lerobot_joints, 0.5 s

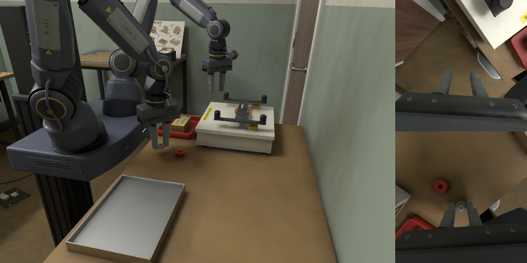R joints -19 20 2 131 -30 41 88, 313 -129 885, 0 0 -100, -68 -73 0, 25. L joints 10 16 11 109 -27 58 -30, 410 258 943, 0 0 -100, -71 -70 0, 38. Torso joints 481. Base. Camera 572 -795 1254, -20 88 -43, 97 22 1
{"right_j1.pos": -19.1, "right_j2.pos": 19.7, "right_j3.pos": 1.6, "right_j4.pos": 130.6, "right_j5.pos": -30.3, "right_j6.pos": 41.0, "right_j7.pos": 88.5, "right_grip.pos": 22, "left_j1.pos": 10.3, "left_j2.pos": 16.2, "left_j3.pos": 10.9, "left_j4.pos": 108.9, "left_j5.pos": -27.3, "left_j6.pos": 58.2, "left_j7.pos": -30.3, "left_grip.pos": 34, "t1.pos": 480.7, "forward.pos": 0.0, "left.pos": 0.0, "turn_left.pos": 0.0}

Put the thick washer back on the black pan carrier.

{"right_j1.pos": -21.1, "right_j2.pos": 24.6, "right_j3.pos": 8.3, "right_j4.pos": 109.9, "right_j5.pos": -24.8, "right_j6.pos": 58.5, "right_j7.pos": 72.7, "right_grip.pos": 1, "left_j1.pos": 10.3, "left_j2.pos": 16.2, "left_j3.pos": 10.9, "left_j4.pos": 108.9, "left_j5.pos": -27.4, "left_j6.pos": 58.2, "left_j7.pos": -30.3, "left_grip.pos": 34, "t1.pos": 480.7, "forward.pos": 0.1, "left.pos": 0.1, "turn_left.pos": 0.0}
